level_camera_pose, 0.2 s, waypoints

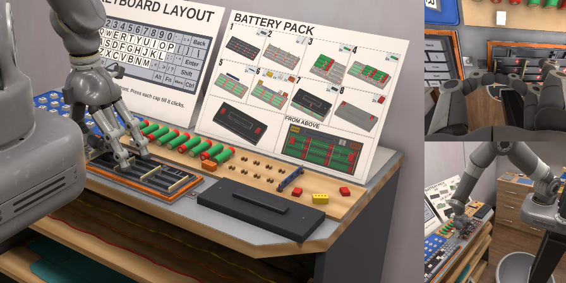R -225 551 1104, 8 100 -2, 82 -8 -57, 0, tips 0 -11 157, 30 97 175, 0 8 159, -30 97 175. Base. Camera 589, 1 43 90, 100 -2 0
R444638526508600498582492443000t500500500i500500500m500500500r500500500 B500500500

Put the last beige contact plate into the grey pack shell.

R444639526509600499582492443000t500502499m500497498
